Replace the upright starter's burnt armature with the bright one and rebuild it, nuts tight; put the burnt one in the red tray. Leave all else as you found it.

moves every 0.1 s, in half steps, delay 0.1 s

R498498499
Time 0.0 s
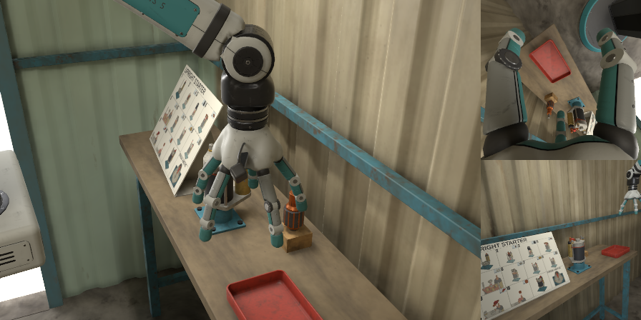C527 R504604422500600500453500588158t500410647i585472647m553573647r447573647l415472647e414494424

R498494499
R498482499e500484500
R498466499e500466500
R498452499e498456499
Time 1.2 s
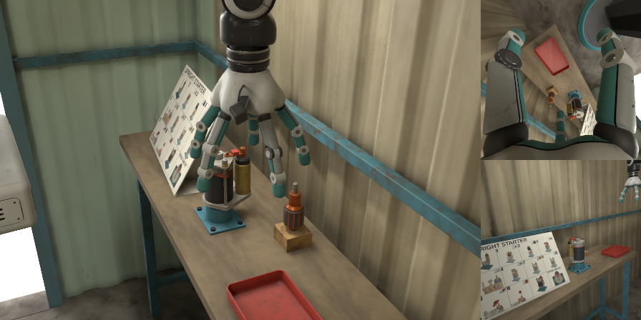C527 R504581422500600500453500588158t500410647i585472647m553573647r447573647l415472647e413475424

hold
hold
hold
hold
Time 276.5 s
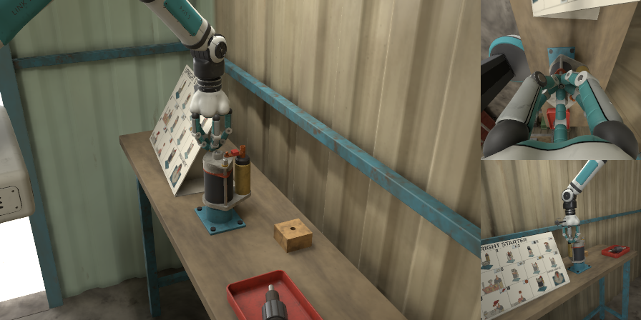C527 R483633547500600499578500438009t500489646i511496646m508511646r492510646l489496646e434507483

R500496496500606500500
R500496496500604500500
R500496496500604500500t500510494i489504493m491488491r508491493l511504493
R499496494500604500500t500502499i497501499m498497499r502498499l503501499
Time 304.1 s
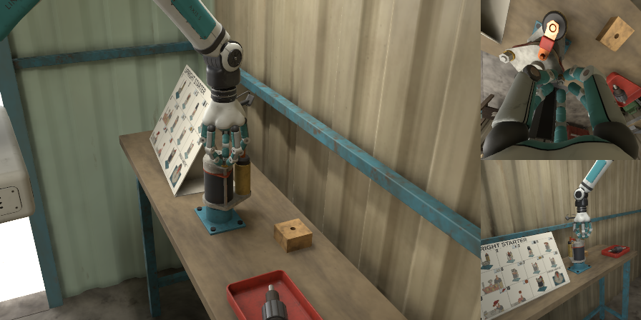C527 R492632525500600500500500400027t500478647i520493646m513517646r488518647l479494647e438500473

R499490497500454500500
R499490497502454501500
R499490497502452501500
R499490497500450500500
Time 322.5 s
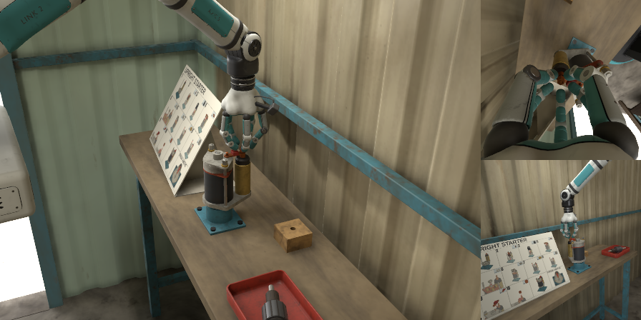C527 R503631543500600500400500502027t500478647i520493647m513517647r487517647l479494647e443514481

R499498497502400501500
R499498497500436500500t500506500i495502500m497496500r503496500l505502500
R499496497501476498500t500506500i495502500m497496500r504496500l505502500
Rt500506500i495502500m497496500r504496500l505502500
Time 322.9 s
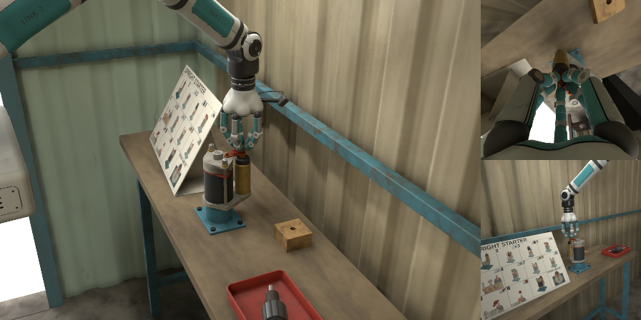C527 R503631543500600500415500447016t500485647i515495647m510513647r490513647l484495647e443514481

R498498496500500500500t500506500i495502500m496496500r504495500l505502500
Rt500506500i494502500m496495500r503495500l506502500
Rt500502499i494502499m496495499r504494499l506502499
R499506497i498500499m496495500r505493501l508502501
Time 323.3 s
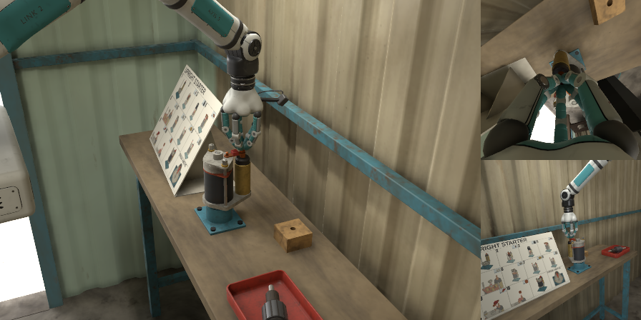C527 R503631543500600500416500446007t500490648i512497648m507510648r493510648l488497648e443514480

R499516497500506500500t500506497i493502496m496495496r504494496l510503498
R499516497500540500500t500510495i489503493m493491493r507490491l511503492
R500516496500580500500t500510496i489503494l511504490
R500516496500602500500r507491493l510503492
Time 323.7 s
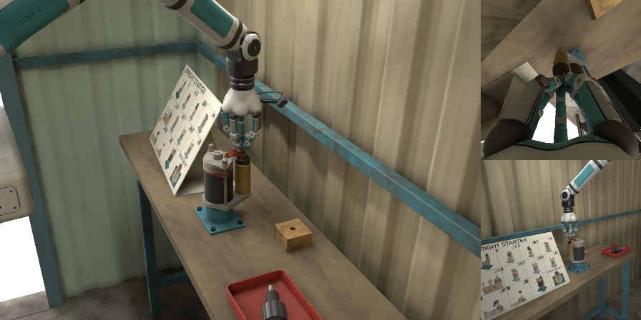C527 R503631543500600500407500465001t500493646i510498647m506507647r494506647l492498648e443514481

R499516494500606500500t500506497i489502495
R499516494499606502500t500507496i488502494m493491494r508491494l509503494
R496516495501606503500r508491493
R496516495500606500500t500506497i490502495m495492495r507492494l508502495
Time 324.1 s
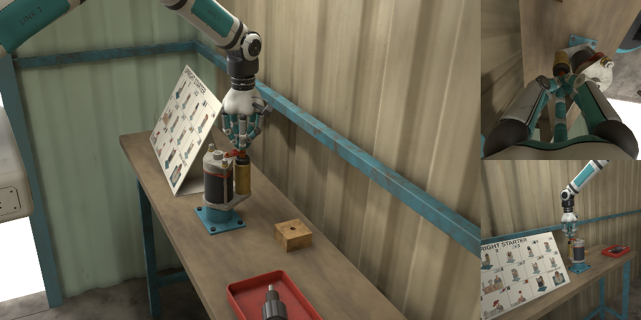C527 R504631543500600500409500541002t500494647i510498647m505509647r493508648l491498647e443514481

R496516495500606500500l509502495
R498516496499606502500
R498516496501606503500i490502495
R498516496500606500500
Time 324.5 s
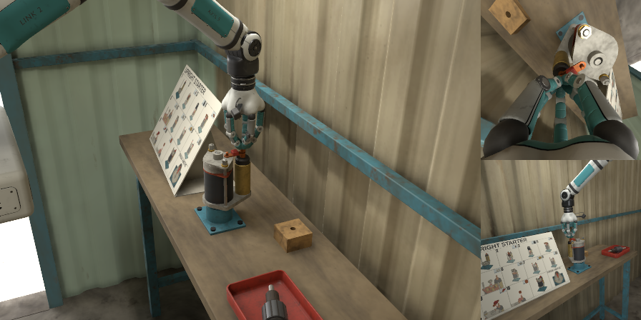C527 R504631543500600500465500594002t500493647i510498647m505509647r493508648l490498647e443514481

R498516496500608500500
R497516498500608500500
R497516498502606501500
R497516498502606501500
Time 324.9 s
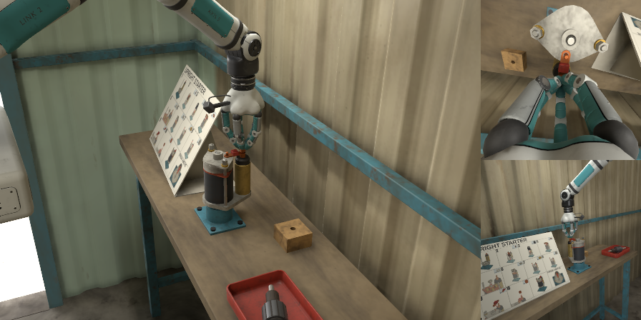C527 R504631543500600500543500590002t500493647i510498647m505509647r493508648l490497647e443515481

R497516498500606500500
R497516498500606500500
R497516498500606500500
R499516497500606500500
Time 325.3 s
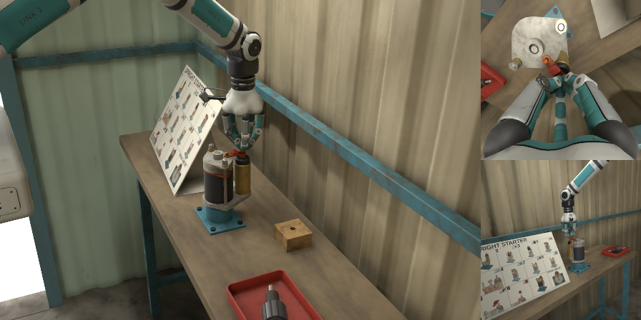C527 R503631543500600500595500532002t500493647i510498647m505509647r493508648l490498647e443515481

R498516499500606500500
R498516499500606500500
R499516497501606498500
R499516497501606498500
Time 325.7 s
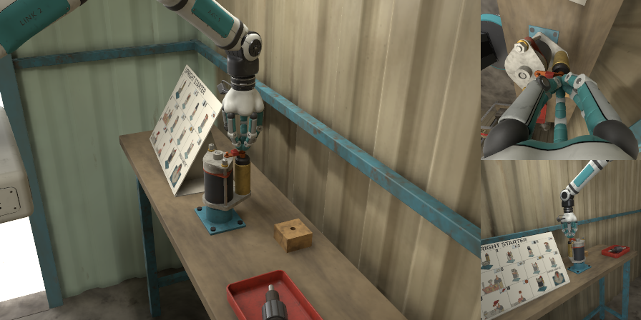C527 R503631543500600499590500455002t500494646i510499647m505509647r493508648l490498647e443515481

R499516497500606500500
R499516497500606500500
R499516497500606500500
R499516497500608500500
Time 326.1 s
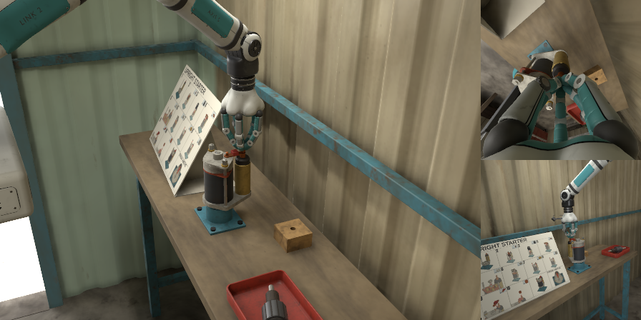C527 R503631543500600500531500405002t500494646i510499647m505509647r493509648l490498647e443515481

R499516497500608500500t500503498i492500496m497493496r506493495l508501496
R499516497500606500500t500495500i500498498m502499498r501500497l500499498
R499510494500582500500t500486500i508495499m506506499r496506498l492496499
R499500494500540500500t500484501i510494500m507507500r494508499l490495500
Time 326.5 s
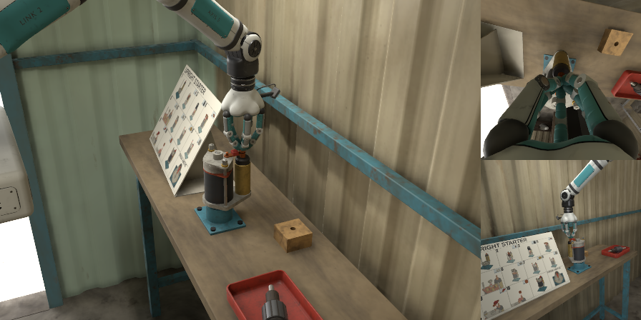C527 R503631543500600500456500410005t500493645i512498647m506510647r493510647l489498647e443515481

R499494497500488500500t500484501l492496500
R499490497500436500500t500493501
R498494496500406500500t500499500
R498496496500396500500
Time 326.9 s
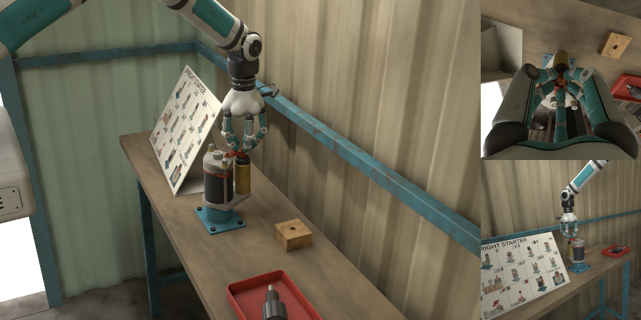C527 R503631543500600500477500403028t500477647i520493647m512517647r487517647l480494646e443514481

R498498496500396500500
R499498497500396500500t500501500
R499498497502396501500m500500499
R499498497502394501500
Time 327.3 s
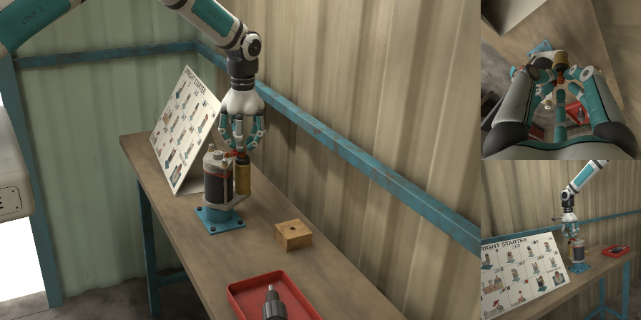C527 R503631543500600500553500415027t500478646i521493647m512517647r487518647l480493646e443514481

R499498497500394500500
R499498497500396500500
R499498497500396500500
R500498496500396500500
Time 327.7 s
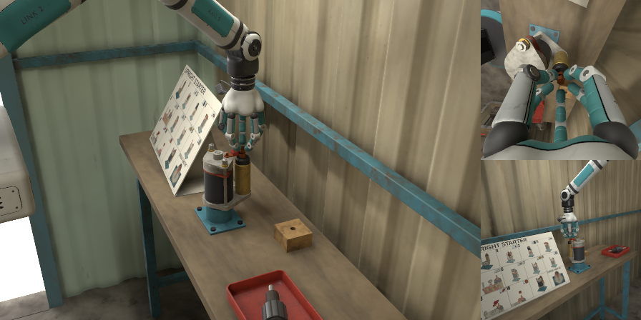C527 R503631543500600500598500479027t500478646i521493647m512517646r487518647l480493646e443514481

R498498496500396500500
R498498496500396500500
R499498497500396500500
R499498497500396500500
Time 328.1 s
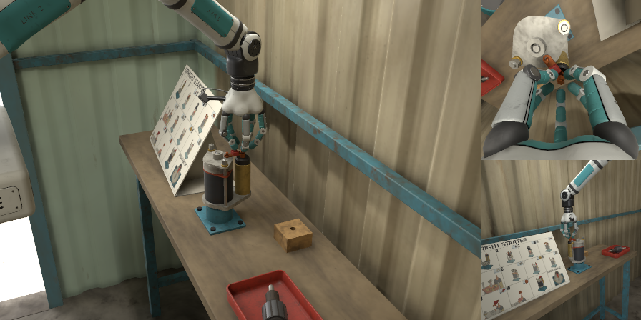C527 R503631543500600500584500555027t500478646i521493647m512517646r487518647l480493646e442514481

R499498497500396500500
R499498497500396500500
R499498497500396500500
R498498496500394500500
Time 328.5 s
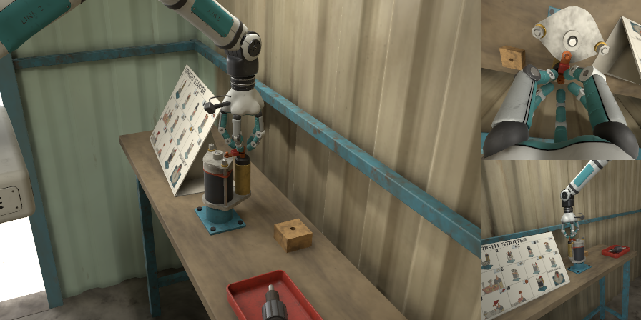C527 R503631543500600500520500598027t500478646i521493647m512517646r487518647l480493646e443514481

R498498496500394500500
R499498497500396500500
R499498497500396500500
R499498497500396500500
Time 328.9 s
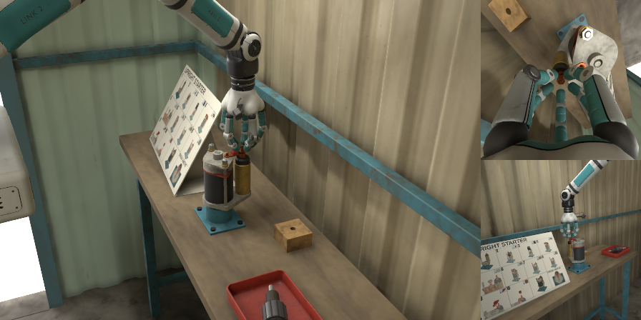C527 R503631543500600500444500583027t500479646i521493647m512517646r487518647l480493646e443514480

R498498496500396500500
R498498496500396500500
R499496497500396500500
R499496497500396500500t500502500i497501499m499499500r502497499l502501500
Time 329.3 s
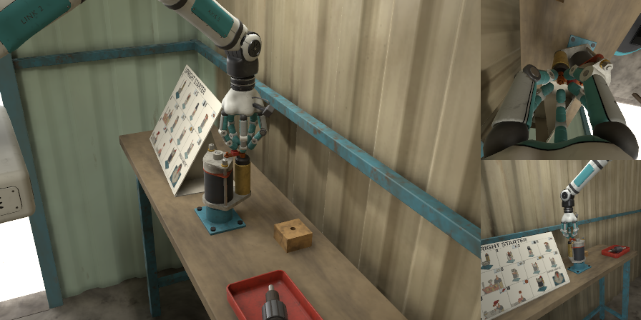C527 R503631543500600500402500518027t500479646i521493647m512517646r487518647l480493646e443514480

R499498497500396500500t500505500i495502499m498497500r504495499l504501500
R499498497500406500500i495502500r503496500l504501500
R499498497502444501500t500505500i496502500m497496500r503496500l505501500
R499498497502480501500t500505500i496502500m497496500r503496500l505502500
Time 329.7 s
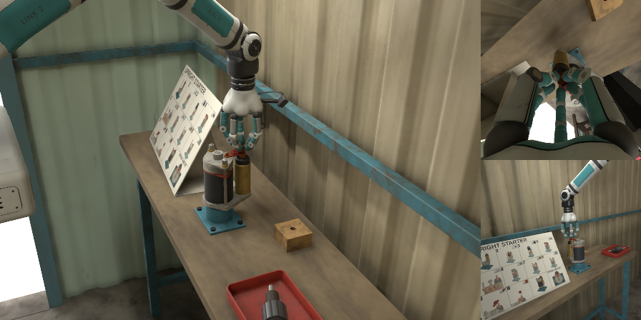C527 R503631543500600500414500449019t500483646i517495647m511515646r490514647l483494647e443514481

Rt500505500i495502500m497496500r503496500l505502500
Rt500505500i495501500m497496500r503496500l505502500
Rt500505500i495501500m497496500r503496500l505502500
Rt500505500i494501500m497496500r503495500l506502500
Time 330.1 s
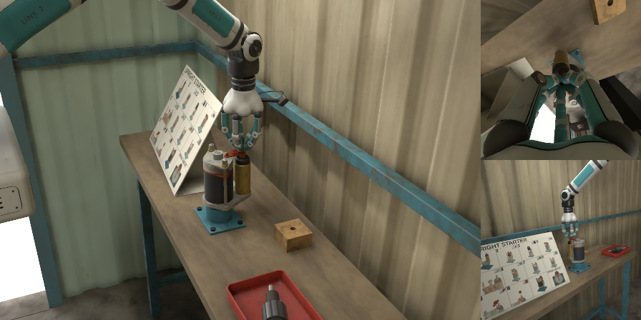C527 R503631543499600500416500446009t500488647i512496647m508511647r493510647l488496647e443514480

Rt500506499i494502499m497495499r504494500l507502500
R498500496t500502499i492502501m495494501r501498499l509502501
R498510496i494502501m495493501l506502500
R498518496500514500500t500508496i489503493m494492494r507490493l512504492
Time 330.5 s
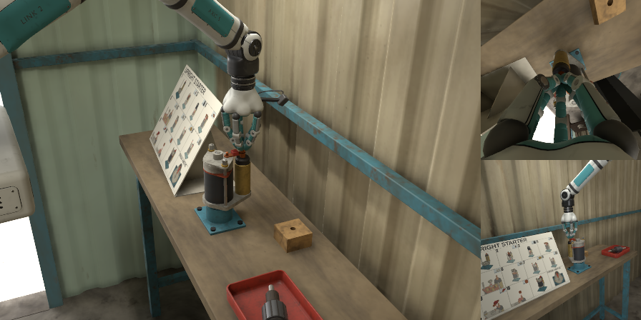C527 R503631543500600500416500446006t500489648i511497651m507509650r494509649l489496652e443514480

R498520496500554500500t500510495i488504490m493491490r508489493l514505488
R498520496500588500500m493492490r507490494l514505489
R499518497499602502500
R499518494499606502500i488502493m492492493r506490494l514504491
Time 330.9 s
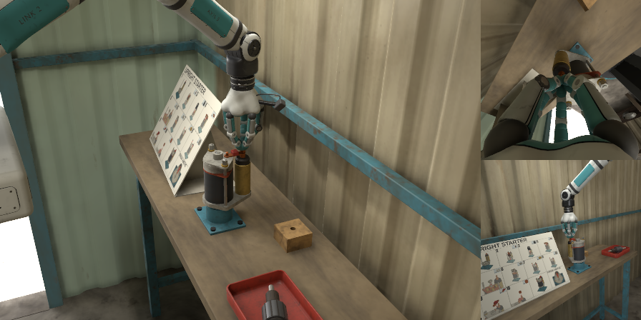C527 R503631543500600501401500489002t500493647i510498648m508508648r496507647l490497649e443514481

R499518494500606500500t500508495i487503492m491490492r506489493l515504490
R499518494500606500500i486503491m490488491r507488492l516504489
R499518494499606502500t500509495i484504491r508487492l517505489
R499518494499606502500t500510495i483504490m489486490r508487491l519505489
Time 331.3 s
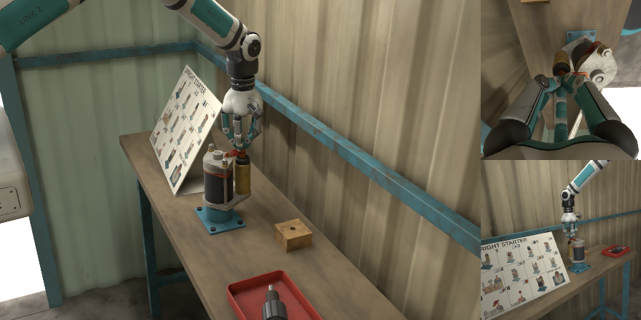C527 R503631543500600501422500563001t500493646i510498647m508509648r497506646l490497649e443514481

R497518493499606502500t500511494i482505489m488485489r509486490l520506488
R496518495499606502500i481505488m487484488r510485489l521506486
R496518495499606502500t500512493i480505487m487483487r510484488l522506485
R496518495500606500500t500513492i479506486m486483486r511483487l523507484
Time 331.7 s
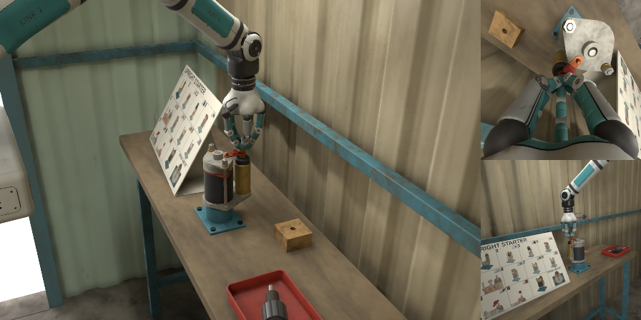C527 R504631543500600500491500600001t500493646i509498648m507508648r497506646l490497649e443515481

R496518495500606500500t500514491i478506485m486482485r512482486l524507483
R496518495499606502500t500515491i477507484m485481484r513482485l525507482
R496518495499606502500r513481485
R495518497499606502500
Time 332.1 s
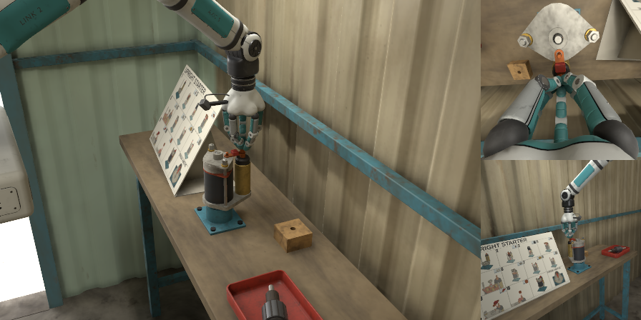C527 R504631543500600500564500576000t500493646i509498648m507508648r497506646l490497649e443514481

R497518498500606500500
R497518498500608500500
R497518498500606500500
R496518500502606501500
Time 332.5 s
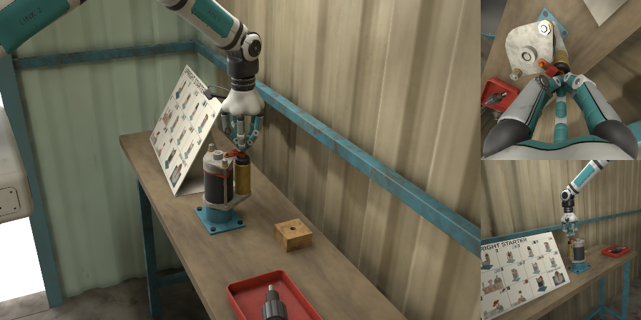C527 R504631542501600500600499507000t500493646i509498648m507508648r497506647l490497649e443515481

R497518501502606501500
R497518501500606500500
R497518501500606500500
R498518499502606501500
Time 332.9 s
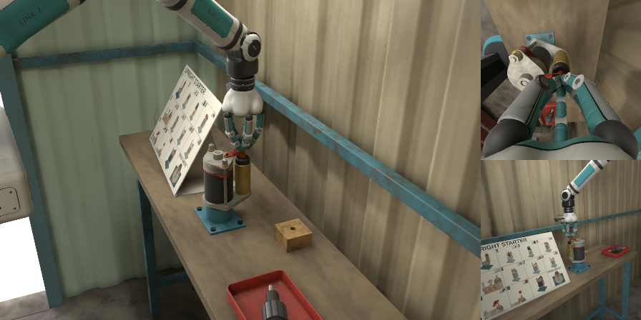C527 R503631542500600499575499434000t500493646i509498648m507508648r497506647l490497649e443515481

R500518500502606501500
R500518500500606500500
R500518500500606500500
R500518500502606501500t500509493i483505488m489486488r508487489l518505486
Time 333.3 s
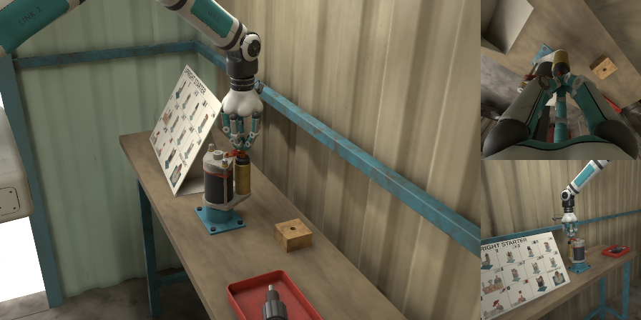C527 R503631542500600499506499400000t500493646i509498648m507508648r497506647l490498649e443515481

R501516498502604501500t500496498i498500495m498498495r499500496l503500494
R501510498500570500500t500486501i509496499m504507499r492510500l491496498
R501498498t500486502i511495500m505508500r491511501l490496499
R499492497500472500500t500489502r490512502
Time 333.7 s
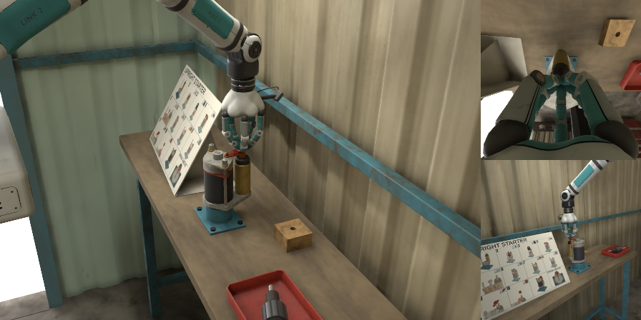C527 R503632543500600500448500414011t500486646i512496645m509512646r494510644l486496646e443515481

R499492494501424498500m503504500r494507501
R496496495501400498500r498502501
R498496496500396500500i501500500m501501500
R499498497500396500500r501499500
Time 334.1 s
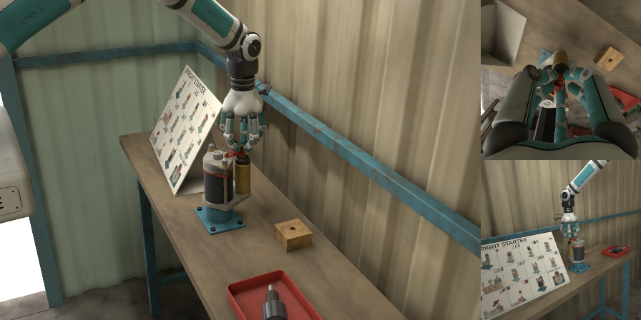C527 R503631543500600500502500400028t500479647i520493647m512517646r486519647l480493647e443514481

R499498497500396500500
R499498497500396500500
R499498497500396500500
R499498497500396500500
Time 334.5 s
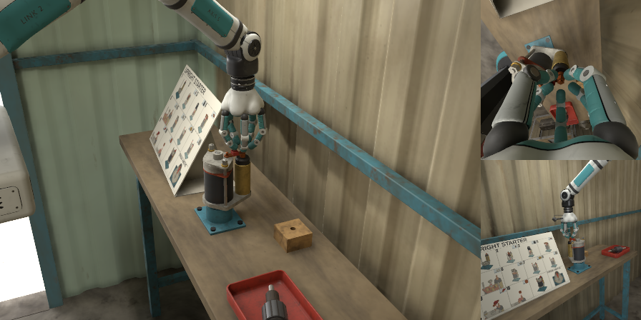C527 R503631543500600500573500431027t500479647i520493647m513517647r487518646l480493647e442514481

R498498496499394502500
R498498496499394502500
R499498497500396500500
R499498497502396501500
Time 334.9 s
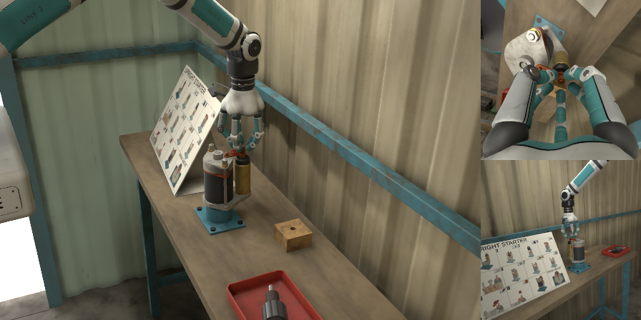C527 R503631543500600499600500504027t500479647i520493647m513517647r487518646l479493647e443514481

R499498497500396500500
R499498497500396500500
R499498497500396500500
R499498497500396500500
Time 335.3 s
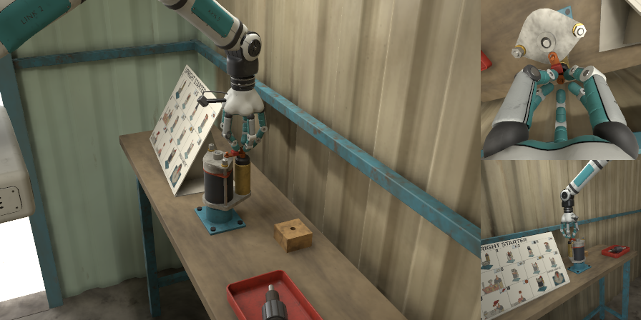C527 R503631543500600500567500574027t500479647i520493647m513517647r487518646l479493647e443514481

R499498497500396500500
R499498497500396500500
R498498496500396500500
R498498496500394500500
